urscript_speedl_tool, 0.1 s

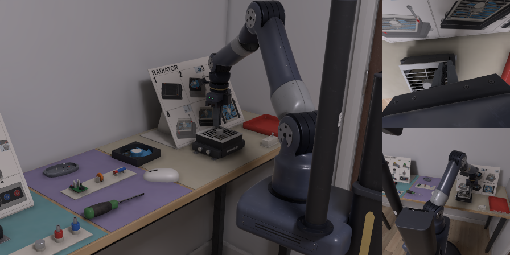R 115 614 1754, 0 100 0, 48 0 88, 8. Base. Camera 692, 1 34 94, 100 -3 0

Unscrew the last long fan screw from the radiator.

speedl(in_tool([0.000, 0.000, 0.000, 0.00, -0.02, -2.23]), a=5)
rq_move(255)
set_base([0.000, 0.000, 0.00])
